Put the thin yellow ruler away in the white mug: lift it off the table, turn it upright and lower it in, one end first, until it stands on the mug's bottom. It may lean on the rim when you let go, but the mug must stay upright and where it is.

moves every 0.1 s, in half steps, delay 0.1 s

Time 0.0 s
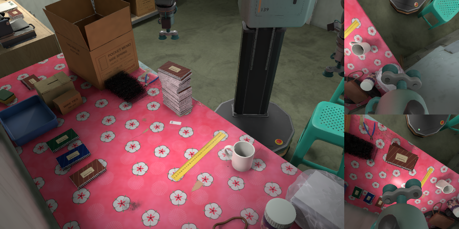C544 R490637501500600500600500492040e546547541 L622642436499600500600501491040e652568510

hold
R504508489500498500500
R513520471500496500500
R521536449500492500500
R530554430500490500500
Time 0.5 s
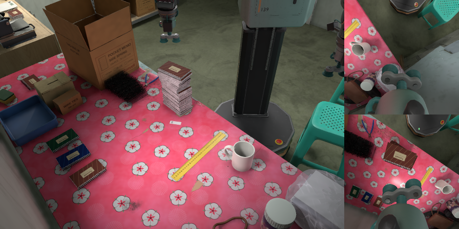C544 R491639499500600500600500493040e546548539 L622642437499600500600501491040e652568510

R534566419500490500500
R534572419500490500500
R531574421498488500500
R531576425498488498500
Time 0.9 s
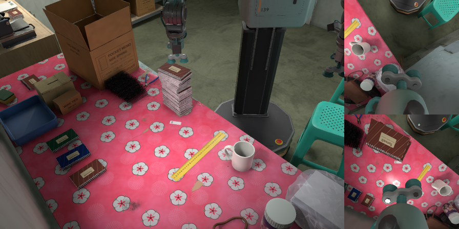C544 R498654481500600501600500501040e544556528 L623642436499600500600501491040e652568510

R532578427498490498500
R530582430498490500500
R528584430498488500500
R527586432498488500500
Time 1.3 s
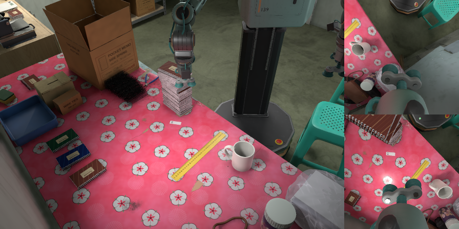C544 R504671465500600501600500510040e542569516 L622642436499600500600501491040e651568510

R525588437498490500500
R526590441498490500500
R524594443498488500500
R521596446498488500500
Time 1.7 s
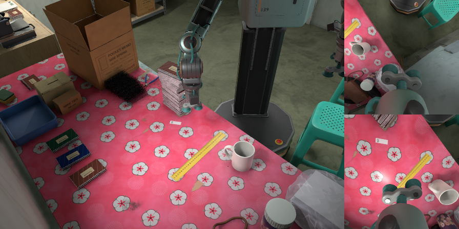C544 R510690452500600500598500518040e540586506 L622642436499600500600501491040e652568510

R518598450498488500500
R517600456498488500500
R514598465498488500500
R510590474498488500500
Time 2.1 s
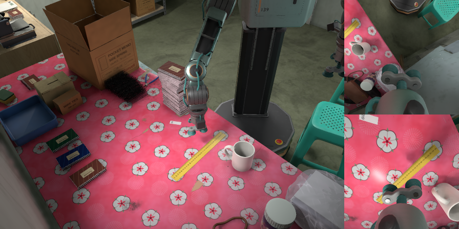C544 R513711442500600501596500527040e538607500 L622642436499600500600501491040e652568510

R505574485498490500500
R501558494498492500500
R500534498498494500500
R500514500
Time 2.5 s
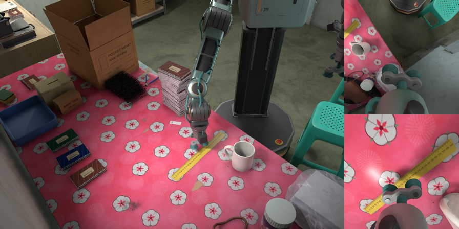C544 R515726439500600500594500533040e535625499 L622642436499600500600501491040e652568510

hold
hold
R500500500
R500510498
R499520496502500498460
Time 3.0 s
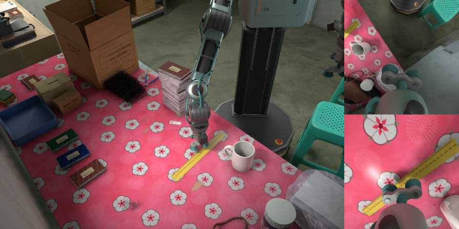C544 R515726439500600500594500534040e535627499 L623642436499600500600501491040e652568510

R499530496
R499534496500500500500
R502530500
R502522500
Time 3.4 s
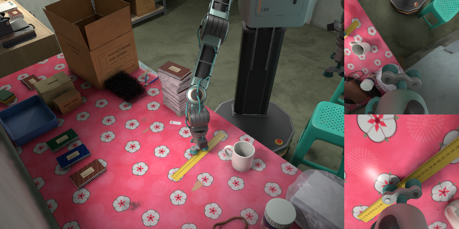C544 R515732438501600501594499534000e533634500 L622642436499600500600501491040e652568510

R500514500
R500510500
hold
hold
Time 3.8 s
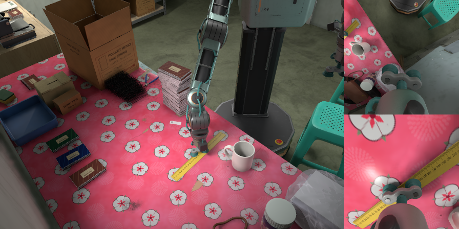C544 R515735438500600500594500534000e533638500 L623642436499600500600501491040e652568510

hold
R504484497502502498500
R509458494503506491500
R520428488503514483500
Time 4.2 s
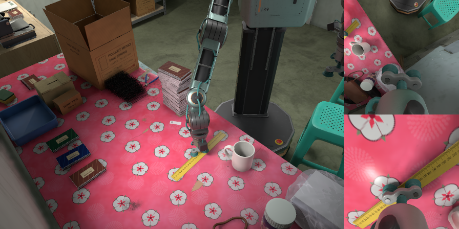C544 R515734438502600500594498534000e532637500 L623642436499600500600501491040e652568510

R532412486506518475500
R540406485505520471500
R542412482505522471500
R544416482507522470500
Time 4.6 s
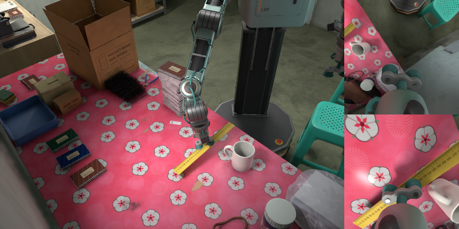C544 R521718435519598501596481522000e527626501 L623642436499600500600501491040e652568510

R542420482507520470500
R544422484505520469500
R544424484505520469500
R544430486507520470500
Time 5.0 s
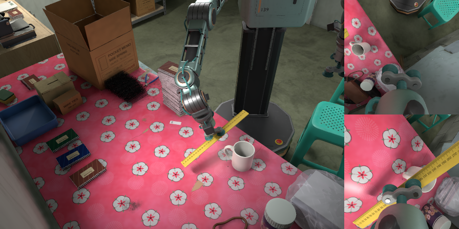C544 R530701431541591500591459506000e521619503 L622642436499600500600501491040e652568510

R544432486507522470500
R544436486507522470500
R544440486505520471500
R543444488505520471500
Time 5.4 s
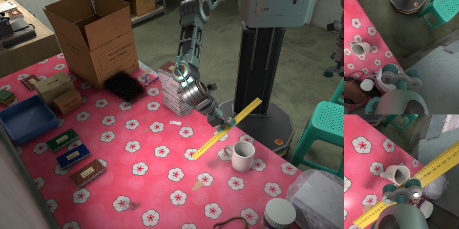C544 R539686428561579495579439490000e515616505 L622642436499600500600501491040e652568510

R541446489505520471500
R539452489507520470500
R537456489507520470500
R535460490505520471500
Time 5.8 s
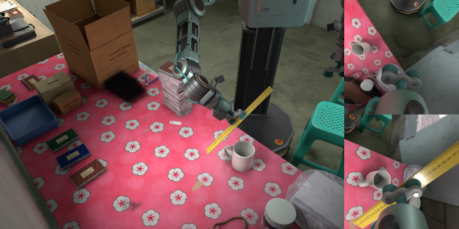C544 R548675425576564487561424477000e510615508 L622642436499600500600501491040e652568510

R531464490505522471500
R527470493507522470500
R526474495507520470500
R523480494505520471500
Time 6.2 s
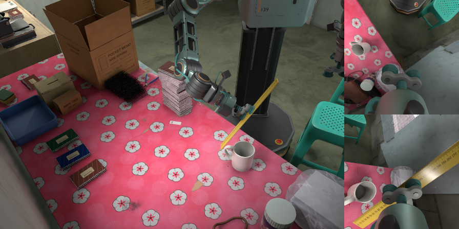C544 R554668423585546476537414466000e505616511 L622642436499600500600501491040e652568510

R519484495505520471500
R515488495505520469500
R511492496505520471500
R508498499505518473500
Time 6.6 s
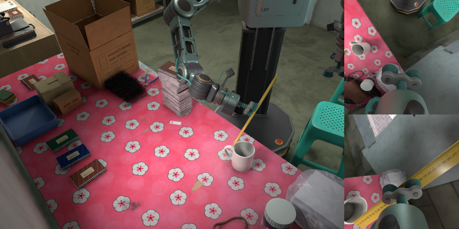C544 R559664422589527463511409460000e500621514 L622642436499600500600501491040e652568510

R504500499506514477500
R502502500505510483500
R500504500502508487500
hold
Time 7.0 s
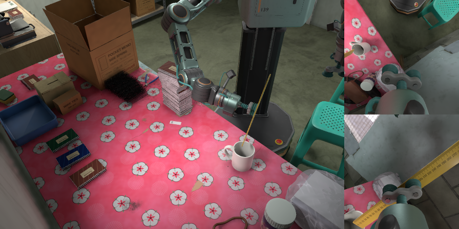C544 R559664421588512453490410457000e497627516 L622642436499600500600501491040e652568510

hold
R502498500502498502500
hold
hold
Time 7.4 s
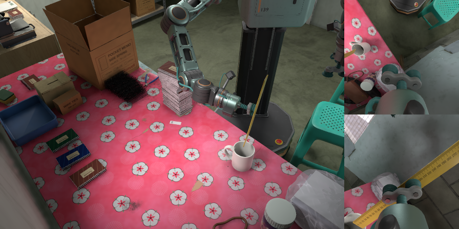C544 R559665421587509451485411457000e497629517 L622642436499600500600501491040e652568510

hold
hold
R504500501
hold
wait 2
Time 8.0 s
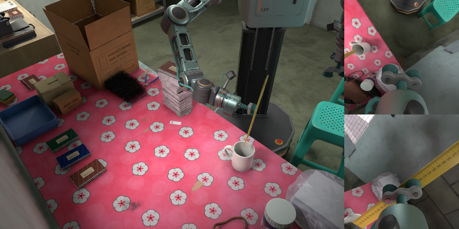C544 R560665421587510451485411457000e497629516 L622642436499600500600501491040e652568510

R502520500501498504500
R504542497503498508500
R511568492509498517500
R520582488512498524500
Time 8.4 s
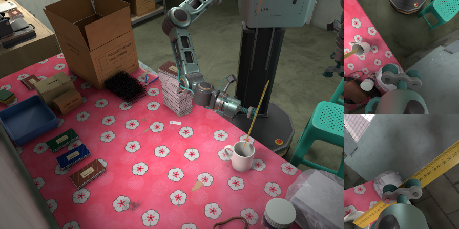C544 R560671421587513452488411455000e498631516 L622642436499600500600501491040e652568510

R528586487515498530500
R530582487518498533500
R526570487518498531500
R523558490515500526500
